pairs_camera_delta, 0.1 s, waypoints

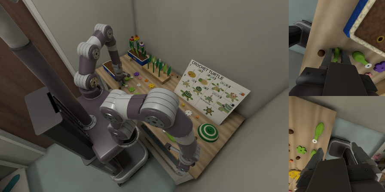R 191 351 673, 5 61 79, -38 74 -55, 94. L -204 -113 1185, 5 61 79, 55 -68 49, 32. Base. Camera 876, -4 -61 -79

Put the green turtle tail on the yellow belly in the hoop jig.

R: position x=+1 y=+1 z=+0 rotation rx=+0.0 ry=-0.4 rz=-0.6 | L: position x=+1 y=+0 z=+1 rotation rx=+0.2 ry=+0.1 rz=+0.2 grip=-32 | base forward=+0 left=+0 turn_left=+0.0
